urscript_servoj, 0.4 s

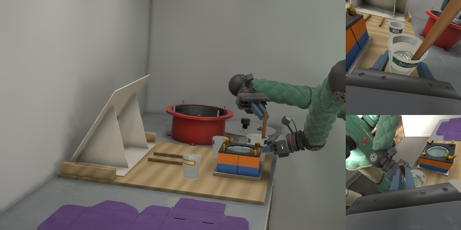R joints 65 88 -55 107 -22 86 -79, 571 -477 166, -17 91 -38, 98 19 1, 11. L joints 117 -15 -112 106 31 -72 -60, 599 -449 51, 82 -47 -32, -50 -86 0, 67. Torso joints 459. Base. Camera 1302 1445 576, -20 -96 -21, -98 19 7
servoj([1.1372, 1.5375, -0.9634, 1.8681, -0.3753, 1.5050, -1.3730]) # right
rq_move(230) # right
servoj([2.0336, -0.2631, -1.9534, 1.8528, 0.5387, -1.2554, -1.0545]) # left
rq_move(99) # left
set_torso([0.459])
set_base([0.000, 0.000, 0.0000])

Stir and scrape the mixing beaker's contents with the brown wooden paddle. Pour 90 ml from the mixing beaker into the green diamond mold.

servoj([1.1459, 1.4273, -0.9412, 1.8405, -0.4277, 1.4712, -1.3010]) # right
rq_move(255) # right
servoj([2.0330, -0.2645, -1.9536, 1.8499, 0.5383, -1.2557, -1.0549]) # left
rq_move(107) # left
set_base([0.000, 0.000, -0.0016])
